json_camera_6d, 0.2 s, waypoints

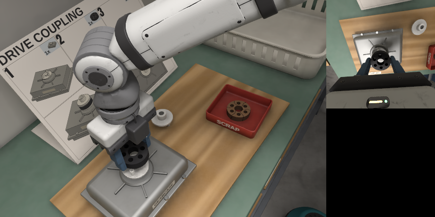R -57 83 564, 10 67 74, 65 -60 46, 56. Camera 1442, -9 -67 -74
{"arm": {"position": [-0.057, 0.083, 0.564], "rotation": [-0.752, -0.437, 0.493, 0.652, -0.604, 0.458], "gripper": 0.056}}

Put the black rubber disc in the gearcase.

{"arm": {"position": [-0.061, 0.089, 0.567], "rotation": [-0.775, -0.417, 0.475, 0.625, -0.618, 0.477], "gripper": 0.055}}
